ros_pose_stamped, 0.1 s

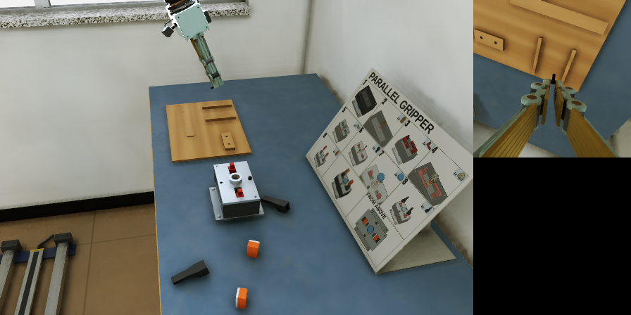R 805 671 119, 36 -15 -92, -13 97 -20, 8. Camera 628 -513 710, 16 78 -60, 98 -20 1
pose: {position: {x: 0.8052, y: 0.6706, z: 0.1193}, orientation: {x: -0.082, y: 0.976, z: -0.090, w: 0.179}}
gripper: {position: 0.0082}

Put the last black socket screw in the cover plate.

pose: {position: {x: 0.7941, y: 0.6106, z: 0.1213}, orientation: {x: -0.018, y: 0.959, z: -0.148, w: 0.243}}
gripper: {position: 0.0000}
